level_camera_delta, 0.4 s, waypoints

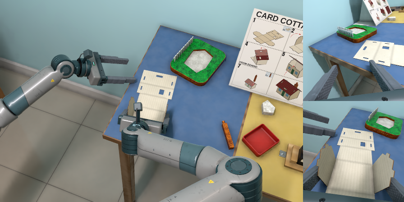R 17 1077 681, 17 63 76, 98 0 -22, 128. L -61 1075 878, 87 41 28, 31 0 -95, 86. Base. Camera 1094, 2 82 56, 100 -3 0

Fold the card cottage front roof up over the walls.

R500500500 L505500499500501500500 B500500500
